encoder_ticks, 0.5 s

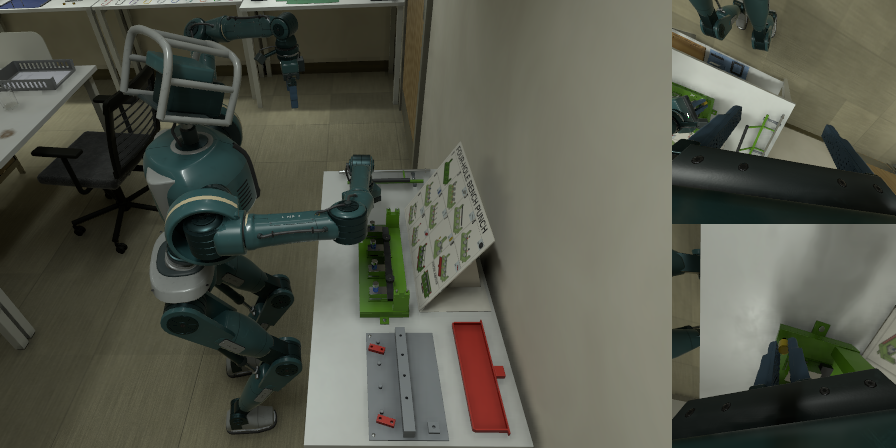R joints 89 8 -100 83 -90 80 -33, 455 29 56, 0 0 -100, 95 31 0, 13. L joints 3 123 27 115 133 -99 36, 304 321 356, 0 0 -100, 0 100 0, 110. Torso joints 332. Base. Camera 217 -1004 1007, 11 73 -67, 98 -19 -4
3057,2136,913,2987,1026,2958,1670,13,2085,3452,2354,3361,3566,926,2459,110,332,0,0,2048

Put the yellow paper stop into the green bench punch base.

3052,2137,910,2985,1022,2953,1668,8,2085,3452,2354,3361,3566,926,2459,110,332,0,0,2048
